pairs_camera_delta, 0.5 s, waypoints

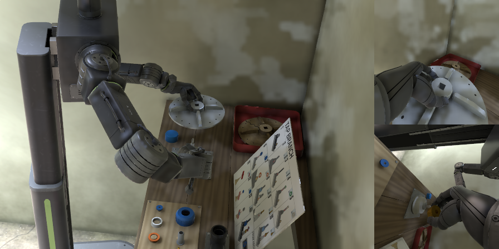R 20 120 1714, 39 24 89, -77 -44 46, 22, tips 13 21 104, 20 54 106, 5 56 105, -9 36 47, -18 35 42. L 31 -71 2014, 52 84 12, -58 46 -67, 29, tips 13 -9 105, 16 -65 106, 5 -38 53, -8 -34 48, -18 -35 43. Base. Camera 1279, 6 -80 -59

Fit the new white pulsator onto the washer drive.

R: position x=+0 y=+0 z=+0 grip=-15 thumb thumb_x=+1 thumb_y=+12 thumb_z=-3 index index_x=-1 index_y=-6 index_z=-2 middle middle_x=+0 middle_y=-6 middle_z=-3 ring ring_x=+0 ring_y=+0 ring_z=+0 little little_x=+0 little_y=+0 little_z=+0 | L: position x=-8 y=+70 z=-105 rotation rx=-1.0 ry=+11.1 rz=+7.8 grip=-15 thumb thumb_x=+6 thumb_y=-32 thumb_z=-8 index index_x=+1 index_y=+30 index_z=-10 middle middle_x=+0 middle_y=+0 middle_z=+0 ring ring_x=-1 ring_y=-2 ring_z=-1 little little_x=+0 little_y=+0 little_z=+0 | base forward=+0 left=+0 turn_left=+0.0
